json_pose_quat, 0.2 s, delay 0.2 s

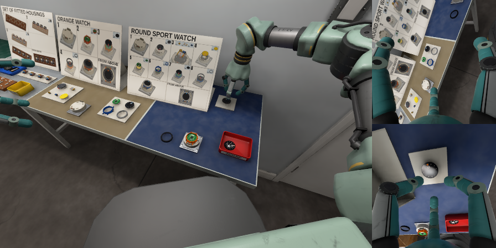R 605 -294 78, 5 1 -100, -93 -37 -5, 44, tips 0 -30 147, 26 15 146, -26 15 147. L 459 335 255, 35 -72 -59, -94 -28 -21, 142, tips 0 82 147, 71 -41 147, -71 -41 147. Base. Camera 103 -13 498, 64 -10 -76, -16 -99 0
{"right": {"position": [0.605, -0.294, 0.078], "rotation": [0.018, -0.827, 0.561, -0.017], "gripper": 0.044, "thumb": [0.000, -0.030, 0.147], "index": [0.026, 0.015, 0.146], "middle": [-0.026, 0.015, 0.147]}, "left": {"position": [0.459, 0.335, 0.255], "rotation": [0.187, 0.688, -0.569, 0.410], "gripper": 0.142, "thumb": [0.000, 0.082, 0.147], "index": [0.071, -0.041, 0.147], "middle": [-0.071, -0.041, 0.147]}, "base": [0.000, 0.000, 0.000]}

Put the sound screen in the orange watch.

{"right": {"position": [0.622, -0.298, 0.064], "rotation": [-0.001, -0.789, 0.614, -0.001], "index": [0.027, 0.015, 0.146], "middle": [-0.027, 0.016, 0.146]}, "left": {"position": [0.459, 0.336, 0.255], "rotation": [0.187, 0.687, -0.569, 0.411]}}
